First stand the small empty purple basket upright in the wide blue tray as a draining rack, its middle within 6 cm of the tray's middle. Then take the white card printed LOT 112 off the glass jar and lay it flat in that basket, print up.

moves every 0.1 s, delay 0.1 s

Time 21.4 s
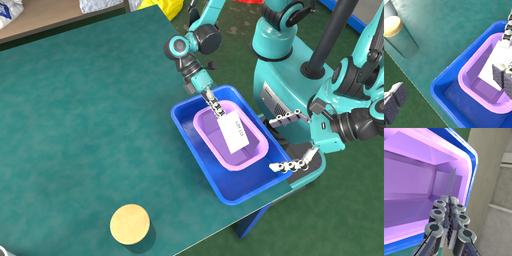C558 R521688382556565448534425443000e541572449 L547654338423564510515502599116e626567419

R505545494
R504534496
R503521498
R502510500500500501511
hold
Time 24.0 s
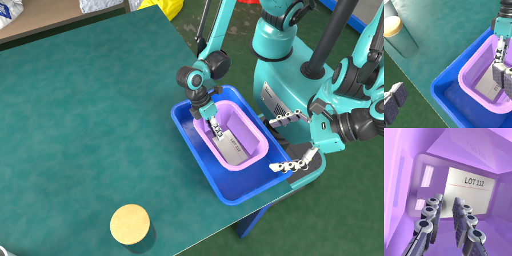C558 R520717384538590477548460422017e534582433 L547654338423564510515502599116e626567419

hold
R500499501
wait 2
R500489502
R499477504500500500505
R498461506
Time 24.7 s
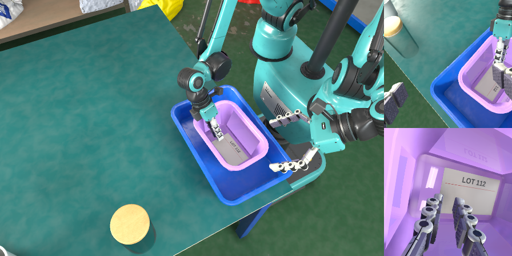C558 R520718384537591479548462421017e535582432 L547654338423564510515502599116e626567419

R497449508499500500513
R495440511497500498500
R493436514494500497512
R490436518491500494500
R488437522488500493514
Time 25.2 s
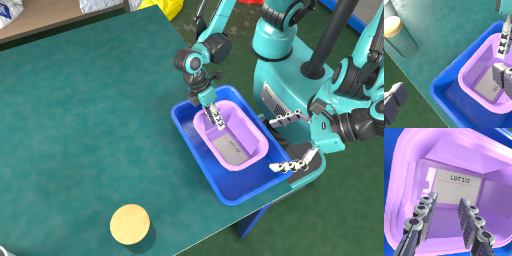C558 R518698387538590478548460422040e546571445 L547654338423563510515502599116e626567419

R486439525485500491500
R486443525484500491508
R488451522486500491500
R491462518489500493500
R494475511492500495500
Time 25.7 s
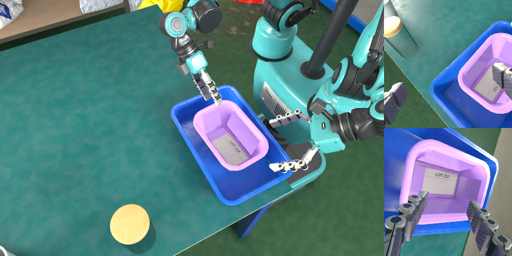C558 R513676396547580462542442430060e555565458 L547654338423563510515502599116e626567419

hold
hold
hold
R501498501
hold
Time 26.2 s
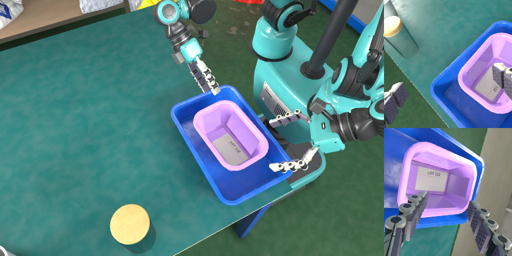C558 R511670398550575457540436435060e555565461 L547654338423564510515502599116e626567419

hold
hold
hold
hold
hold
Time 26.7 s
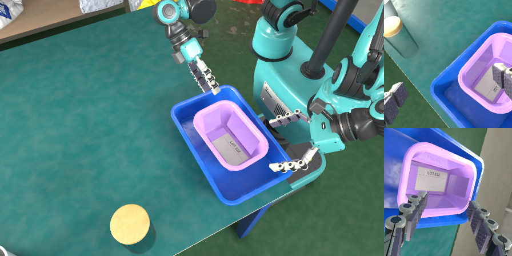C558 R511670398550575457540436435060e556565461 L547654338423564510515502599116e626567419

hold
hold
hold
hold
hold
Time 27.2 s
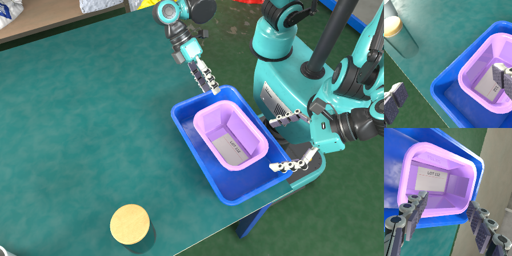C558 R511670398550575457540436435060e556565461 L547654338423564510515502599116e626567419

done
